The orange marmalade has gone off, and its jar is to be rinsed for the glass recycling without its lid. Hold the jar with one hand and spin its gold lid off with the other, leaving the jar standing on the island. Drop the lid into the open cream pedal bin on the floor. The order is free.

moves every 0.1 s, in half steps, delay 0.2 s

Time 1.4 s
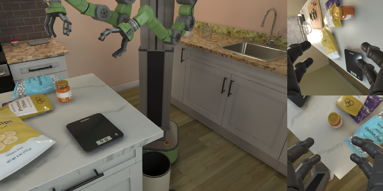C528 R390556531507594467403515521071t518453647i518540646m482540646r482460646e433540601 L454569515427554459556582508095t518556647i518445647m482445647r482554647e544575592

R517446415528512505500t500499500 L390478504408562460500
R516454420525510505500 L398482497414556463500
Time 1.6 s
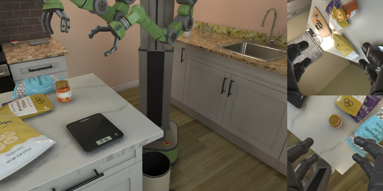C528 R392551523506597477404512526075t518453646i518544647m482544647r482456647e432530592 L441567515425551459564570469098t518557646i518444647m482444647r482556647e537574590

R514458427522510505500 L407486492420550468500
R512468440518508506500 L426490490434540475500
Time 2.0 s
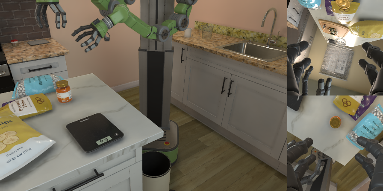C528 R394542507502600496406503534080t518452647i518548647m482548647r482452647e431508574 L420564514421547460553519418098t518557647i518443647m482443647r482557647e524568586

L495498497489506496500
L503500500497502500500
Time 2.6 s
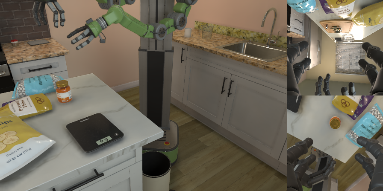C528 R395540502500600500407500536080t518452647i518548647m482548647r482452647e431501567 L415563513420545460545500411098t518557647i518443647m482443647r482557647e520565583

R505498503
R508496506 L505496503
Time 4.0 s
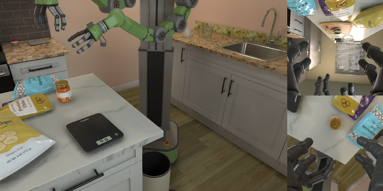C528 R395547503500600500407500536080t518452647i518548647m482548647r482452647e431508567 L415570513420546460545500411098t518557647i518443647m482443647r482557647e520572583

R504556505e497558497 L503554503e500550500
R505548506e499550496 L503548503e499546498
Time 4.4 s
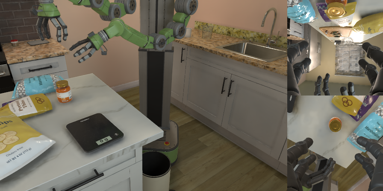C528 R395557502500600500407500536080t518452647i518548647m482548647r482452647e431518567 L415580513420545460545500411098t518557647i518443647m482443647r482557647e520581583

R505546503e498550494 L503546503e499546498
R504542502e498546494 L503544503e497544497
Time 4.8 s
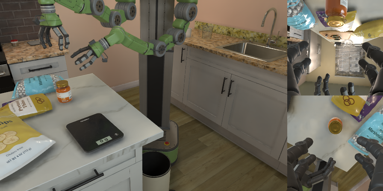C528 R395567503500600500407500536080t518452647i518548647m482548647r482452647e432528567 L415590513420545460545500411098t518557647i518443647m482443647r482557647e520591584

R505542506e497546497 L504542502e499542498
R504540505e499546496 L503540503e499542498
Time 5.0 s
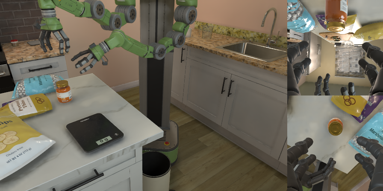C528 R395571502500600500407500536080t518452647i518548647m482548647r482452647e431532567 L415595513420545460545500411098t518557647i518443647m482443647r482557647e520595583

R504542505e497546497 L503542503e499542498
R504544505e497546497 L503542503e499542498
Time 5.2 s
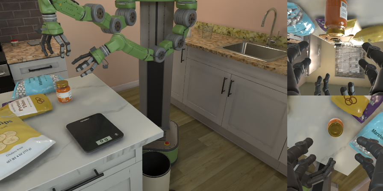C528 R395576503500600500407500536080t518452647i518548647m482548647r482452647e432536567 L415599513420545460545500411098t518557647i518443647m482443647r482557647e520600583

R504542505e497544497 L503542500e497540497
R504538505e499542496 L503538500e497540497
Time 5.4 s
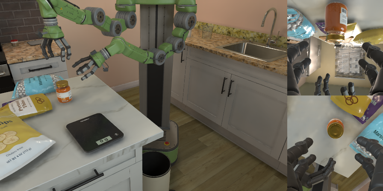C528 R395581503500600500407500536080t518452647i518548647m482548647r482452647e432541567 L415604513420545460545500411098t518557647i518443647m482443647r482557647e520604583

R504538505e499542496 L503538503e497540497
R504536505e499540496 L503536503e497538497
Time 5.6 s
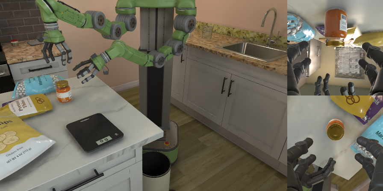C528 R395585503500600500407500536080t518452647i518548647m482548647r482452647e432546567 L415608513420545460545500411098t518557647i518443647m482443647r482557647e520609583

R504528505e498532494 L503528503e496534495
R504516505e498520494 L501516502e496522495
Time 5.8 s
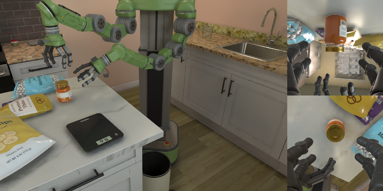C528 R395589503500600500407500536080t518452647i518548647m482548647r482452647e432550567 L415612513420545460545500411098t518557647i518443647m482443647r482557647e520613583

Le496508495
hold
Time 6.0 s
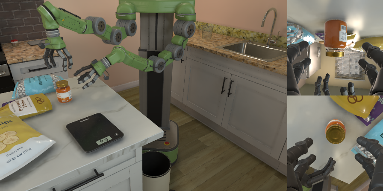C528 R395592503500600500407500536080t518452647i518548647m482548647r482452647e432553567 L415615513420545460545500411098t518557647i518443647m482443647r482557647e520617583

hold
hold
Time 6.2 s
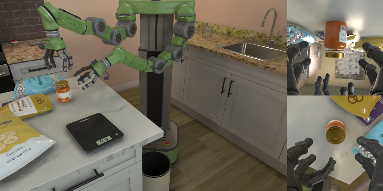C528 R395592503500600500407500536080t518452647i518548647m482548647r482452647e432554567 L415616513420545460545500411098t518557647i518443647m482443647r482557647e520618583

R503500503 L504500502
R503504503 L500502500
R503512503 L490506495
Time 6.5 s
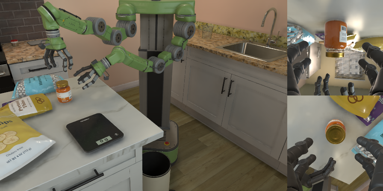C528 R395592503500600500407500536080t518452647i518548647m482548647r482452647e432554567 L415615513420545460545500411098t518557647i518443647m482443647r482557647e520618583

R503526503t500505500i500496500m500496500r500504500 L478514490t500493500i500504500m500504500r500496500
R501540502t500506500i500495500m500495500r500505500 L464522483t500492500i500505500m500505500r500495500
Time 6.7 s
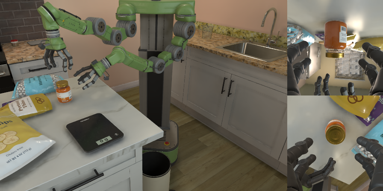C528 R395592503500600500407500536080t518452647i518548647m482548647r482452647e431554567 L415616513420545460545500411098t518557647i518443647m482443647r482557647e520618583

R500554500 L454528476i500505500m500505500r500495500
R500556500t500505500i500495500m500495500r500505500 L450530475t500498500i500505500m500505500r500495500
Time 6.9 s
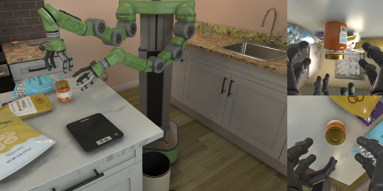C528 R395595503500600500407500536079t518453647i518547647m482547647r482453647e431557567 L413617511420545460545500411096t518556647i518444647m482444647r482556647e518617582

R503556503t500504500i500495500m500495500r500505500 L451530476i500505500m500505500r500495500
R504548505501500502500t500504500i500495500m500495500r500505500 L456524479i500505500m500505500r500495500
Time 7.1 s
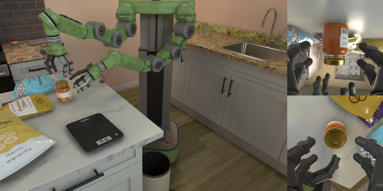C528 R395600502500600500407500536071t518457647i518544647m482544647r482456647e431561567 L408620509420546460545500411086t518550647i518447646m482447646r482553646e515614580

R504540505t500505500i500495500m500495500r500505500 L466518484t500499500i500505500m500505500r500495500
R504526505t500505500i500495500m500495500r500505500 L477512491t500497500i500505500m500505500r500495500
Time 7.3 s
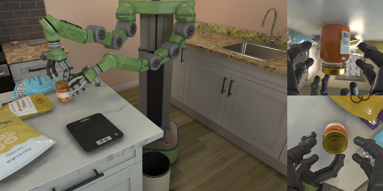C528 R394606502500600500407500536065t518460647i518541647m482541647r482459647e431566567 L402624506420546460545500411084t518550647i518450646m482450646r482550646e512610578

R504516505t500505500i500495500m500495500r500505500e496524495 L488508495t500496500i500505500m500505500r500495500e488476492
Rt500505500i500495500m500495500r500505500e495516494 Lt500496500i500505500m500505500r500495500e492482494
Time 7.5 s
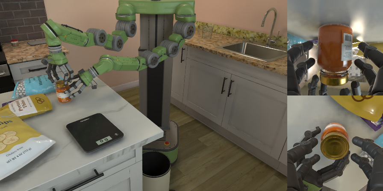C528 R394611502500600500407500537060t518462647i518539647m482539647r482461647e432570567 L398626504420546460545500411081t518550647i518453646m482453646r482547646e509605577

Rt500505500i500495500m500495500r500505500 L501498502t500497500i500505500m500505500r500495500
Rt500505500i500495500m500495500r500505500 Lt500497500i500505500m500505500r500495500
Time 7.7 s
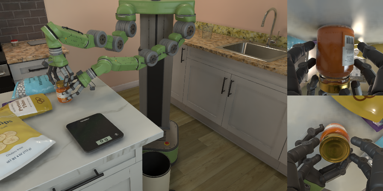C528 R394613502500600500407500537054t518465647i518536647m482536647r482464647e432572567 L396627503420545460545500411076t518547647i518456646m482456646r482544646e507603576

Rt500499500i500495500m500495500r500505500 Lt500496500i500505500m500505500r500495500
Rt500502500i500498500m500498500r500502500 Lt500495500i500499500m500499500r500499500
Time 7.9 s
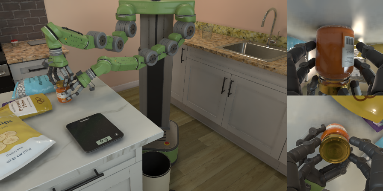C528 R395613502500600500407500537049t518468647i518533647m482533647r482467647e431573567 L396627503420545460545500411071t518545647i518458646m482458646r482542646e507602576

Rt500514496i500482495m500482495r500518495 Lt500495500i500499500m500499500r500500501
Rt500525492i500468488m500468488r500533488 Lt500495500
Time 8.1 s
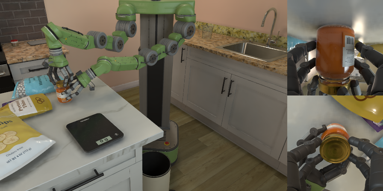C528 R395613502500600500407500536048t518468647i518532647m482532647r482468647e432573567 L396627503420545460545500411068t518543647i518459647m482459647r482541646e507602576

Rt500531488i500459482m500459482r500541482 Lt500499500i500502500m500502500r500498500
Rt500529489 Lt500488498i500520497m500520497r500481496
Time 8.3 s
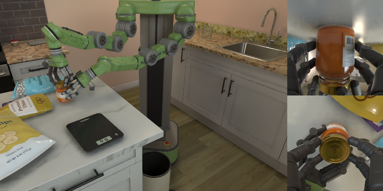C528 R395613502500600500407500537046t519469647i518531647m482531647r482469647e431573567 L396627503420545460545500411066t518541647i518458647m482458647r482541647e507602576

Lt500477494i500536491m500536491r500465490
Lt500470491i500544485m500544485r500457485
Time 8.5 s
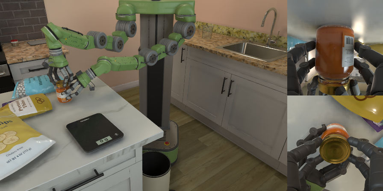C528 R395613502500600500407500536043t519471646i518530646m482530646r482471646e431573567 L396627503420545460545500411065t518540647i518458646m482458647r482540647e507602576

Ri500461483 Li500542486m500542486
R503494503500500500500
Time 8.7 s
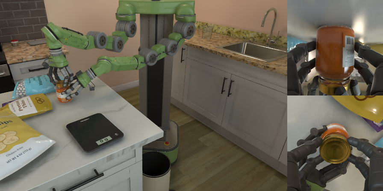C528 R395613502500600500407500536043t519471646i518529646m482530646r482471646e431573567 L396627503420546460545500411061t518538646i518461646m482461646r482538646e507602576

Lm500542486r500459486
hold
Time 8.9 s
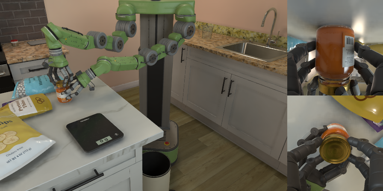C528 R394613502500600500407500536043t519471646i518529646m482530646r482471646e431573567 L395627503420546460545500411060t519538646i518461646m482461646r482538646e507602575

hold
R503494503500484500500
R501494504500464500500e497496497
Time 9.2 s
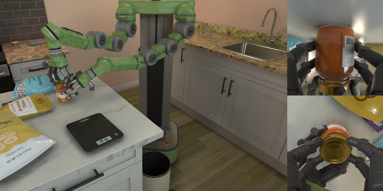C528 R395613502500600501407500536043t519471646i518529646m482530646r482471646e431573567 L396627503420546460545500411060t519538646i518461646m482461646r482538646e507602575

R501494504498436501500
R504494505498412501500e496504495
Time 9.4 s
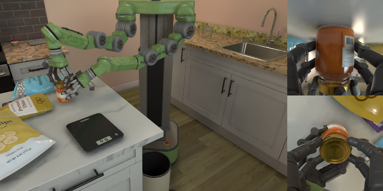C528 R395613502500600501406500533043t520471646i518529646m482529646r482471646e431573567 L396627503421546460545500411060t519537646i518461646m482461646r482538646e507602575

R504492505500394500500e496500495
R504494505500388500500e496498495
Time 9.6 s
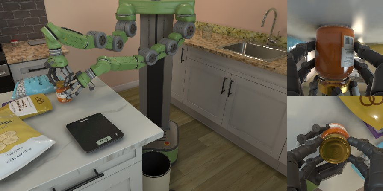C528 R394613502500600501401500515042t520471646i518529646m482529646r482470646e431573567 L396627502421546459546501411060t519537646i518461646m482460647r482537646e507601576

R503494503500386500500e496496495
R504492505500388500500
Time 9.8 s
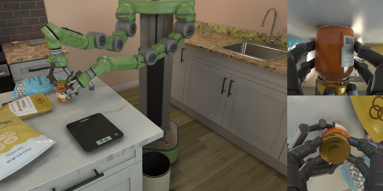C528 R394613502500600501402500479043t520471646i518529646m482529646r482471646e431573567 L396627502421546459547500411060t519537646i518461646m482460646r482537646e507601576

R504492505500388500500e497498497 Le500498497
R504494505500388500500e496496495
